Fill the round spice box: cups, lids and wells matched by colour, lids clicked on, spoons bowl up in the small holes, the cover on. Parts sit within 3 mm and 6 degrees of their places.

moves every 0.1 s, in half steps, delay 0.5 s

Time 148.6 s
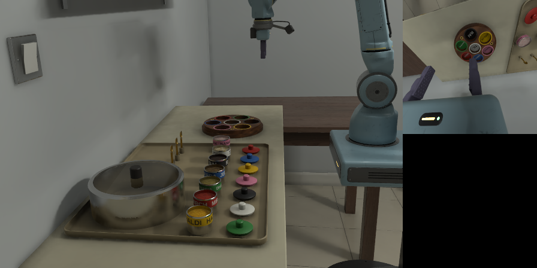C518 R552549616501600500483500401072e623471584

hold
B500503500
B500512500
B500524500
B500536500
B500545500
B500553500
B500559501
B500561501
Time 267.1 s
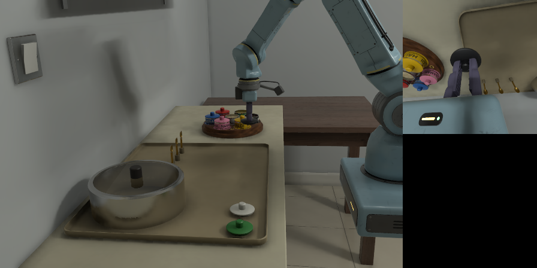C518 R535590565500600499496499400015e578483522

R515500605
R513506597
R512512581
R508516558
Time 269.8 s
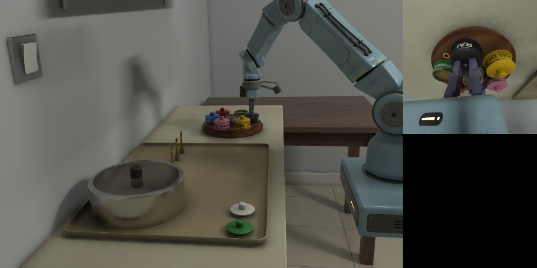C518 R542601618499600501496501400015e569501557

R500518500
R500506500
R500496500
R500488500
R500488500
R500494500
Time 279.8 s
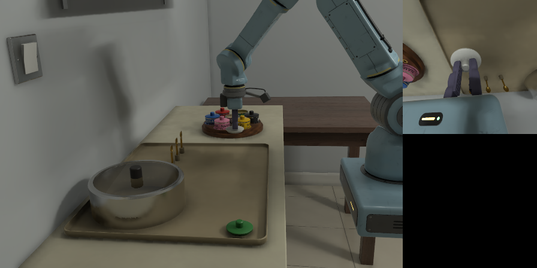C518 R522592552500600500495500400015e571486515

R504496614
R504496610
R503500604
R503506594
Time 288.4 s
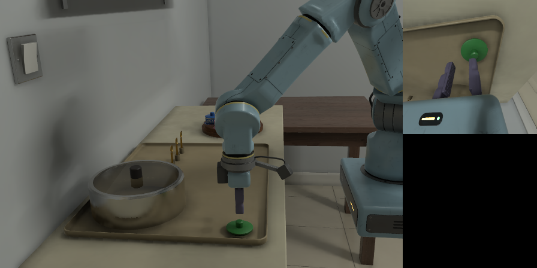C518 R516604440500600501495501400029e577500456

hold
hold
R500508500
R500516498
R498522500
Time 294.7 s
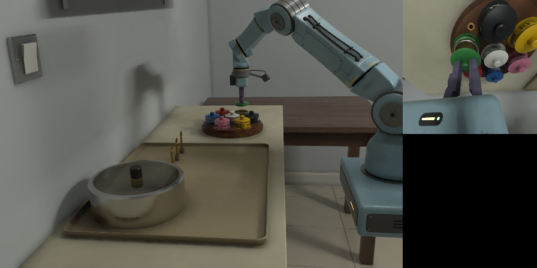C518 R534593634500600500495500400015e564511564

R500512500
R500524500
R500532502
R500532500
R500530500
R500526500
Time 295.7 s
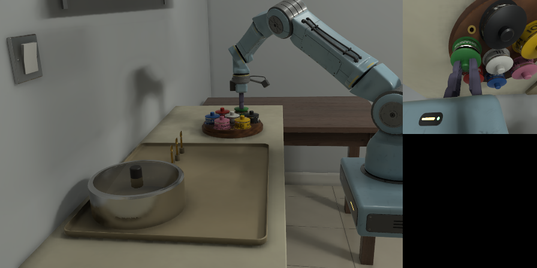C518 R534599634500600500495500400015e563514566

hold
hold
R500518500
R500506500
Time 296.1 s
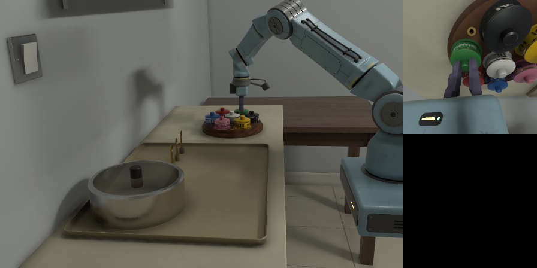C518 R534601634500600501495501400015e563514566

R500496500
R500488500
R500488500
R500492500
hold
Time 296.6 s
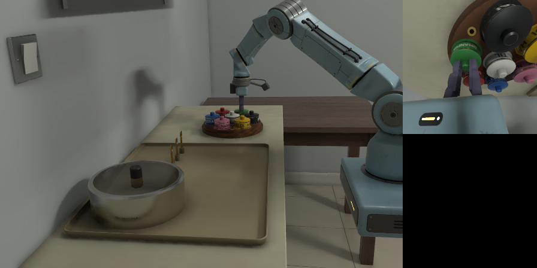C518 R534601634499600501495501400015e563514566

hold
hold
R500508500
R500516500
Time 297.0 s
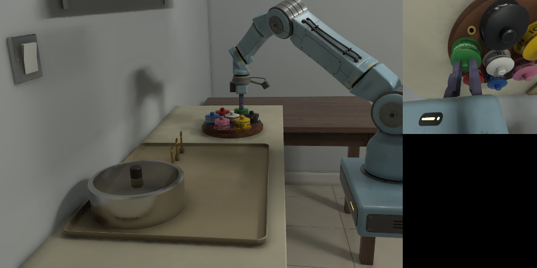C518 R534600634500600500495500400015e564513566

R500514500
hold
hold
R500504500500500500514
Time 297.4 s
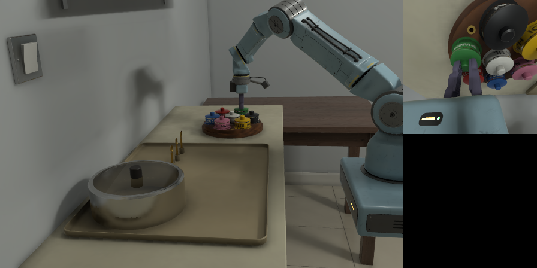C518 R534599634500600500495500400015e564513566

hold
R500504502
hold
R500500500
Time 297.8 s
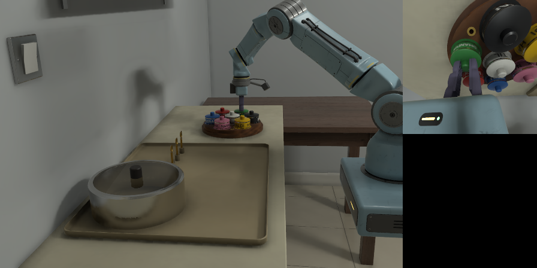C518 R534601634500600500495500400015e563514566

R500494498
R500482496500504500500
R498466494500514500500
R487460483500524500500
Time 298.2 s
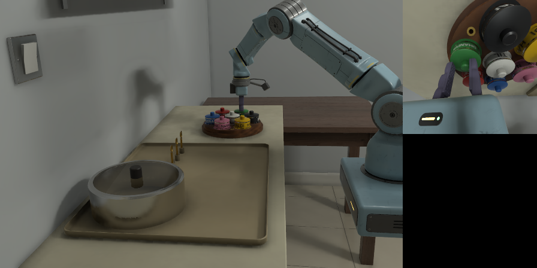C518 R534601633500600500495500400029e563514566

R471464464498530500500e481486459
R460476447498534500500
R456488441500536498500
R453494437500538498500
R451498437500536500500
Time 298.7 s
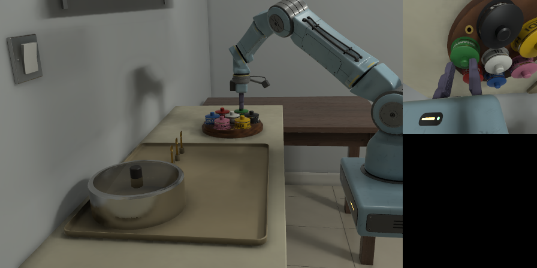C518 R534597633500600500490500400029e564512564

R453500437498534500500
R453502437498536500500
R451502435498536500500
R451502435500536498500
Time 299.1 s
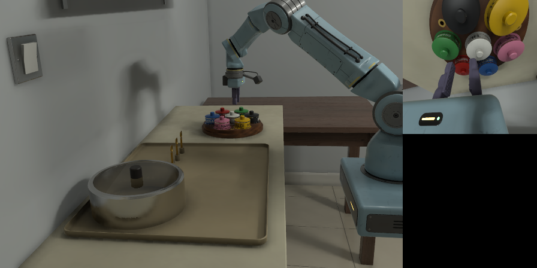C518 R526592623500600500466500406029e559509554

R451502437500536498500e470512444
R451502435498536500500e472514444
R453502437498536500500
R454500439500536500500
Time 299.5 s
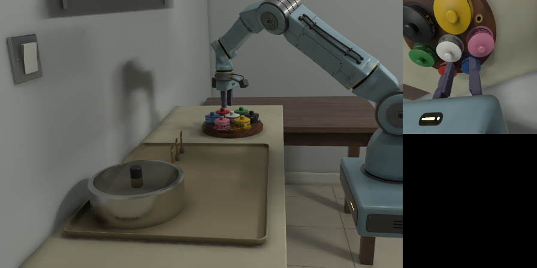C518 R516591609499600500442500419029e553508543

R451502435500536500500
R451502435500536500500
R451500437498536498500
R453502437498534498500
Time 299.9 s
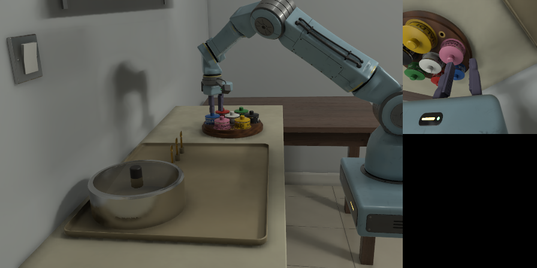C518 R505592595500600500422500438029e547510531

R454502439500534500500
R453500437500536500500
R458500443498536500500
R465500454498536500500e483526465
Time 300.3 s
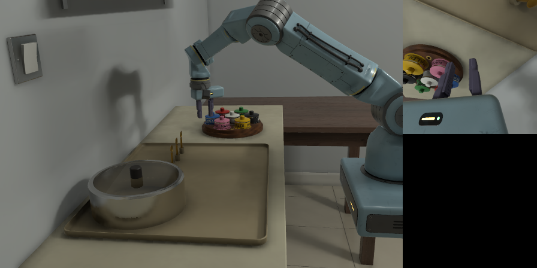C518 R495592581499600501408500461029e543513520

R474502468500534500500
R480502475500526500500
R489500483500518500500
R493500492
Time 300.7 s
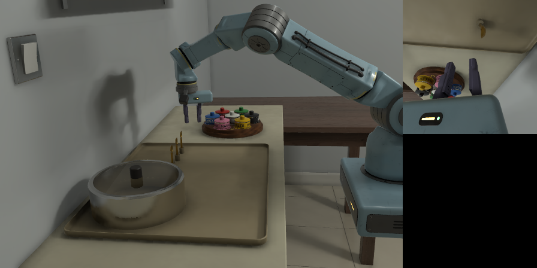C518 R485592567500600500401500487029e539518511

R496500496
R500500500
hold
R500500500
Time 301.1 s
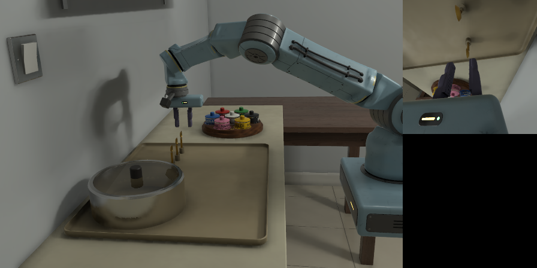C518 R478592559500600500401500512029e536523504

hold
hold
R502508506500500500491
R503516512
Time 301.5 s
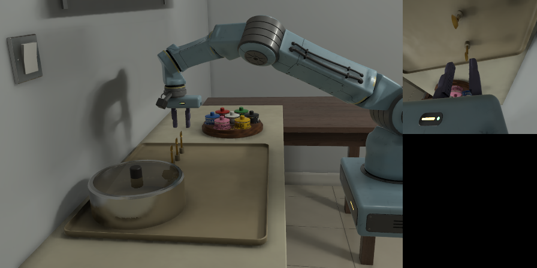C518 R478592558500600500401500515029e536523504

R503520512
R502522506
R502522502
R502522500
R504522500
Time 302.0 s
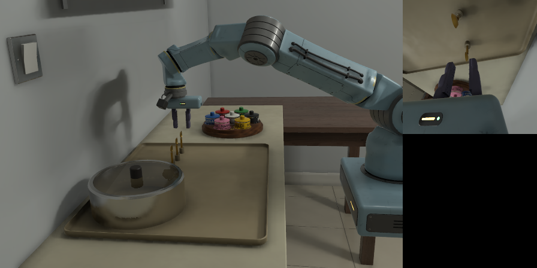C518 R478593559500600500401500515025e536524504

R502520498
R500512498
R500506500
hold
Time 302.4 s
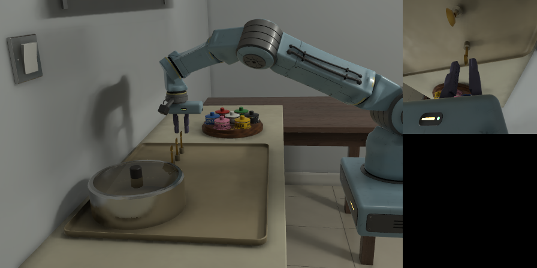C518 R478598560500600500401500515020e535526505

hold
hold
hold
hold
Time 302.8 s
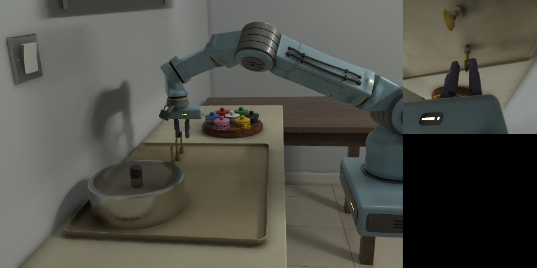C518 R479601560500600500401500515020e534527504

R500500500500500500480
hold
hold
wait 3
R500494500
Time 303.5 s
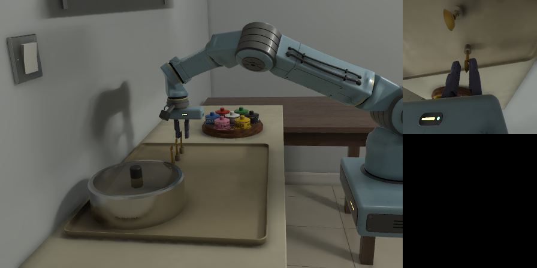C518 R479601560500600500401500515013e534527504

R500482500
R502462504
R507442508
R522436525
R546448549
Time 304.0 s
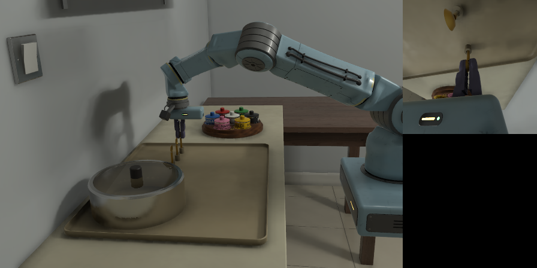C518 R479601560500600500401500515004e534527504

R563466570e520468531
R570480577
R570488577
R572490577
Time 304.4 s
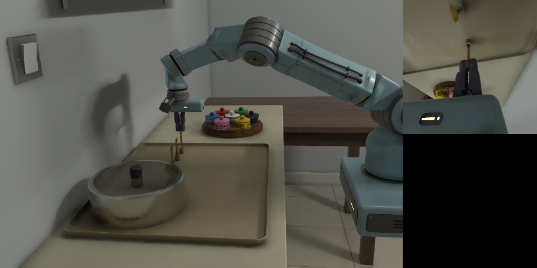C518 R479594561500600500401500515004e536523505

R574490579
R572490577
R570490577
R572490577e518490551
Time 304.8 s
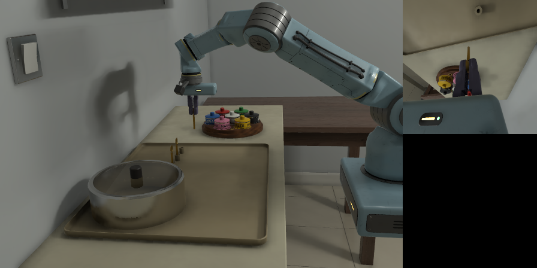C518 R492585574500600500401500515004e541516511

R572490577e518492551
R570490575e520494555
R572488579e524494558
R572488579e524498560
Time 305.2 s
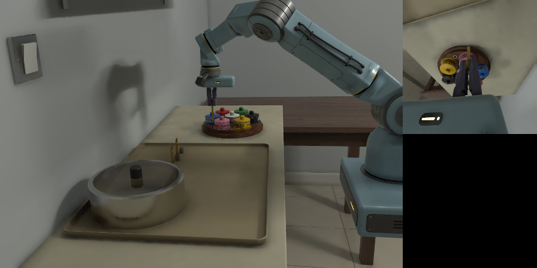C518 R507583591500600500401500515004e545510522

R570496577
R567508573
R557528562502500500500
R537548543
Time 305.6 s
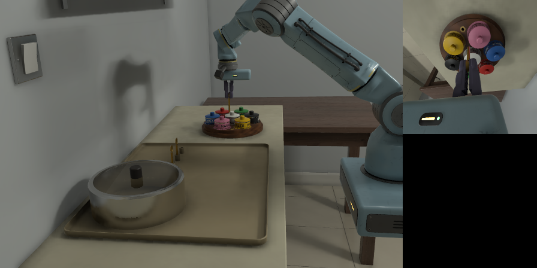C518 R522581607500600500401500515004e550508534

R520558523
R509546509
R504528502
R500516500
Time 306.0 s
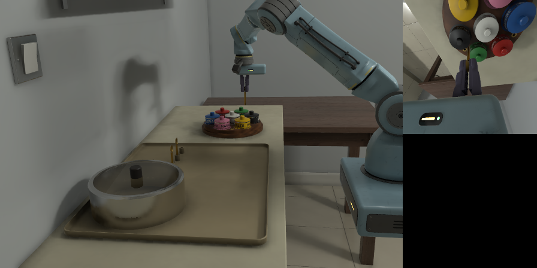C518 R538580624500600499401501515004e555509547

hold
hold
R500500500
hold
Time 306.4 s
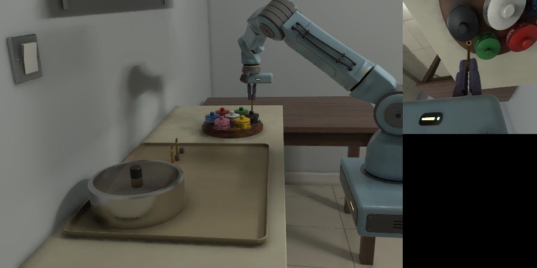C518 R543590630500600500401500515004e555513554

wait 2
R498504500
R498508500
R498512500
R500514500
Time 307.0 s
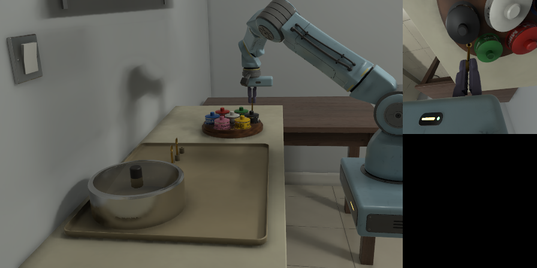C518 R543593631500600500401500515004e554514554

R500514500
R500512500
hold
hold
hold
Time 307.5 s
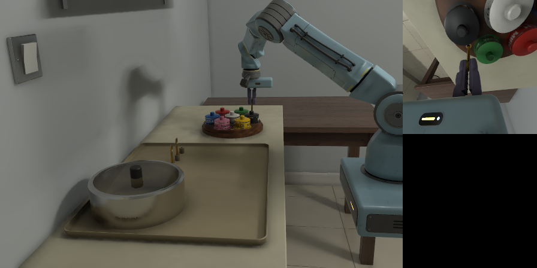C518 R543594631500600500401500515004e554515554

R500508500
R500518500
R500518500
R500512500
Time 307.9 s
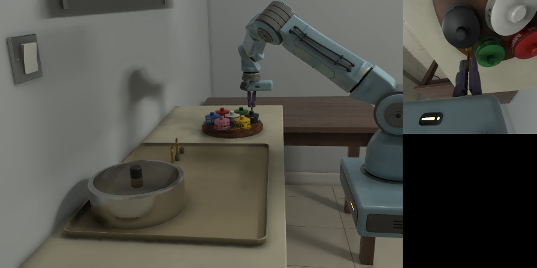C518 R543597631500600500401500515004e553516555

hold
hold
R500502500500500502512
hold
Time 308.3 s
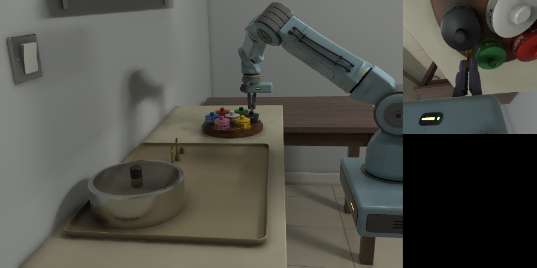C518 R543599631501600500401500515004e553517555

hold
hold
R500500500
R498490500
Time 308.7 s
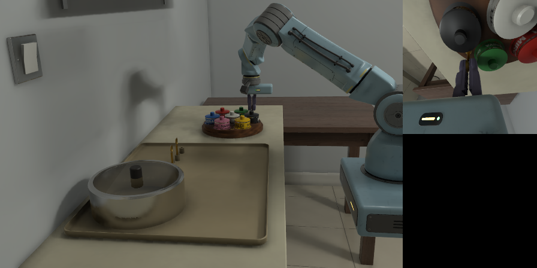C518 R543600631500600500401500515004e552518555

R496476498e497496492
R489456489
R478448473
R458462447
R443486426
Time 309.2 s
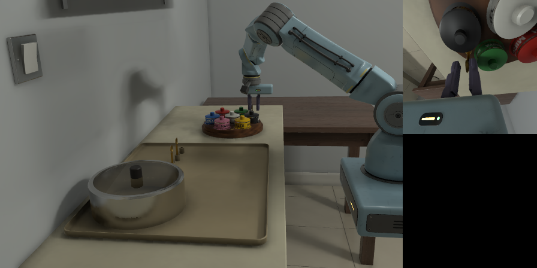C518 R543600631499600500401499515018e553517555

R434500414498500498500
R436502414
R436502414
R434502414e479502429
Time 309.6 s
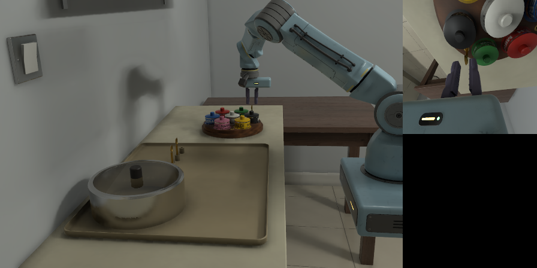C518 R540591628499600500401499515018e553514551

R434502414e479506429
R436504414
R436504416
R436504414
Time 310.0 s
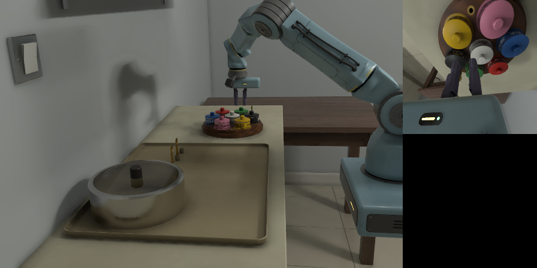C518 R527590611500600500401500515018e549511537

R434502414
R436502416
R436502416e486520445
R436502416
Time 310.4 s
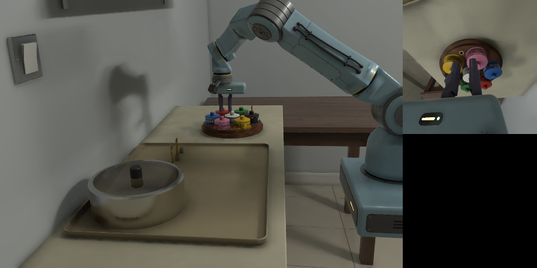C518 R513590592500600500401500515018e545511522

R434502414
R436504416
R440502422
R449502431
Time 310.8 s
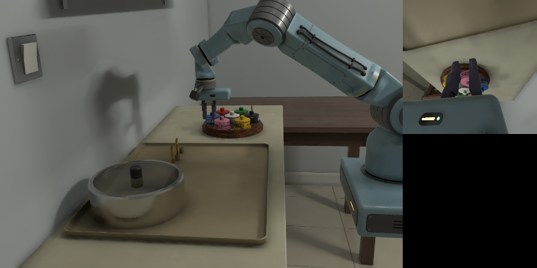C518 R499591573500600500401500515018e543513509

R460502451
R474502468
R487500483
R495498492
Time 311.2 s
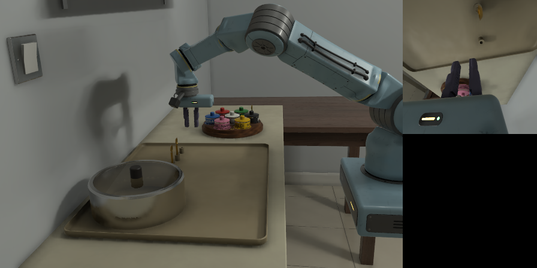C518 R485591555500600501401500515018e540518498

R498500498
hold
R500500500
hold
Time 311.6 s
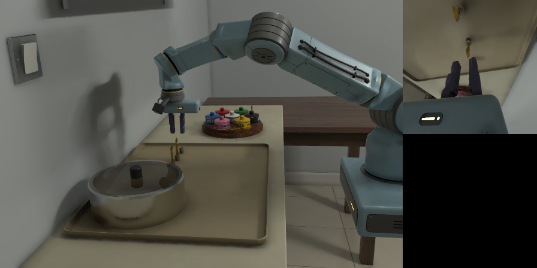C518 R476592543500600501401500515018e539522494

hold
hold
R500508506500500498503
R503514510500500498503
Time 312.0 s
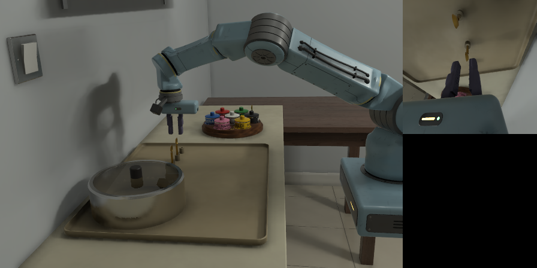C518 R475592542499600500401499515018e538522493

R503520510500500500503e494512500
R502522506e494514496
R502522502
R502522500
R502520498
R502520500
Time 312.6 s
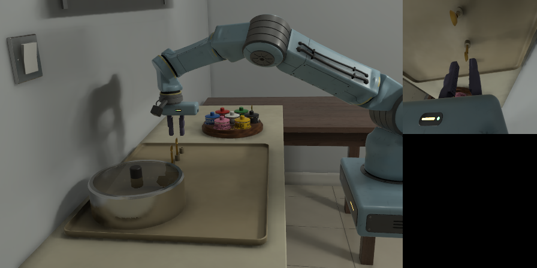C518 R476594543500600500401500515021e538523494

R502512500
R500506500
hold
hold
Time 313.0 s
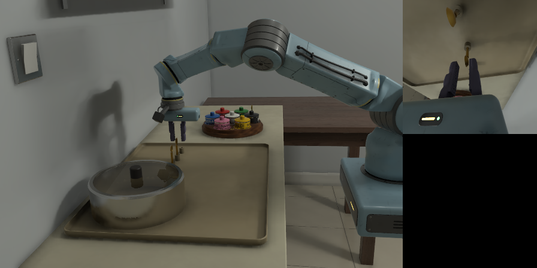C518 R476599544500600500401500515021e537525494

hold
hold
hold
R500500500500500500479
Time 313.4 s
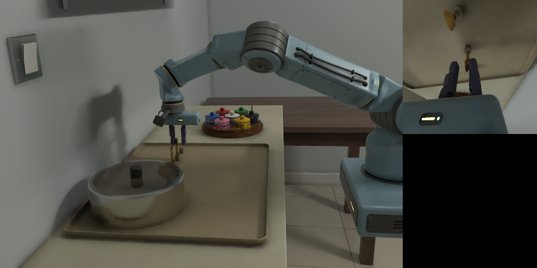C518 R476601544500600500401500515021e536526493

hold
hold
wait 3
R500494500
R500482500
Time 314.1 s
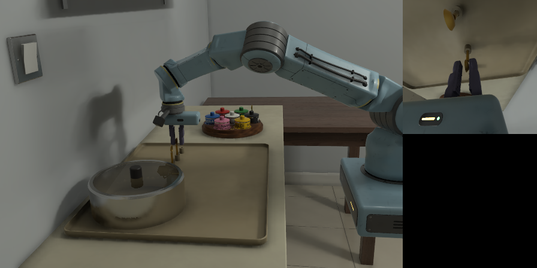C518 R476601544500600500401500515009e536526493

R503462508
R508446524
R516446553
R526464582
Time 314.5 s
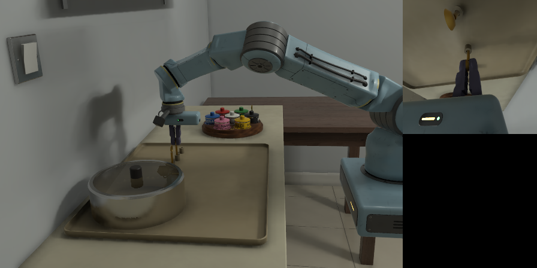C518 R476601544500600500401500515004e536526493

R533480600e500490562
R535484604e499496564
R536482606
R533482604
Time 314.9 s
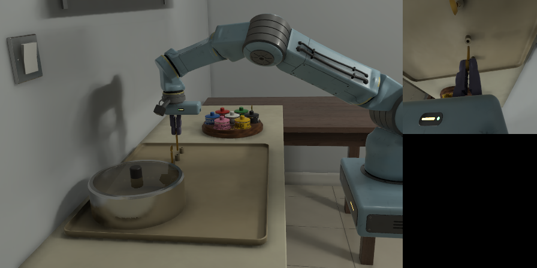C518 R477592547500600500401500515004e538522495

R533484604
R534484608
R536484606
R536484606
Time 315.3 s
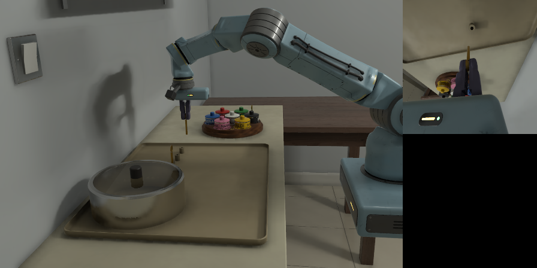C518 R484587569500600500401500515004e538519508

R533484604500500502500e514518581
R534482606e516524585
R535488604
R535496604
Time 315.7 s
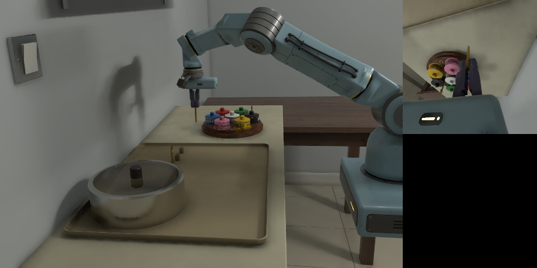C518 R492584592501600500401501515004e540519525

R528518590
R521546565
R511556535502500500500
R503548514
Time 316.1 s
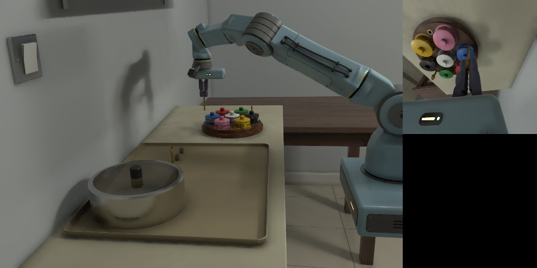C518 R499580614500600500401500515004e543523544

R500532504
R500516500
R500506500
R500502500
